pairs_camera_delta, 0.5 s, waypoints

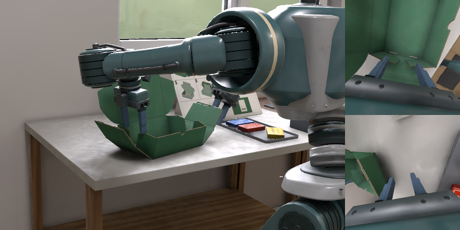R 155 12 1711, -41 89 -18, 58 41 70, 42. L -116 34 1445, 8 93 36, 70 21 -69, 71. Base. Camera 465, 3 -97 -23

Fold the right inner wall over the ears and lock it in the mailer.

R: position x=-13 y=-2 z=-12 rotation rx=+0.6 ry=+0.2 rz=-0.4 grip=+4 | L: position x=+1 y=+9 z=+1 rotation rx=-0.7 ry=+0.2 rz=-0.5 grip=+1
